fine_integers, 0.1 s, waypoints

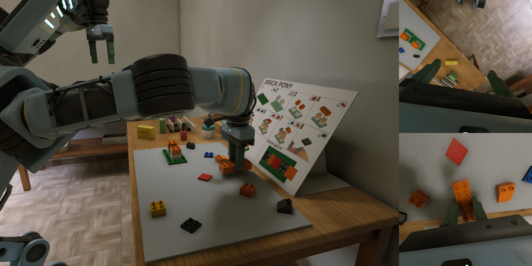R 552 -505 42, -1 0 -100, 49 87 0, 31. L 478 51 334, 0 0 -100, 0 100 0, 110. Base. Camera -32 -850 347, 73 61 -30, 64 -77 0
55162,-50460,4176,-7856,-30339,-12,3054,47804,5147,33413,5,-31413,3,11000,0,0,0

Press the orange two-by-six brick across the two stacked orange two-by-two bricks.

54789,-46531,7083,-3752,-31119,-3,1955,47769,5177,33428,5,-31417,7,11000,3,4,1
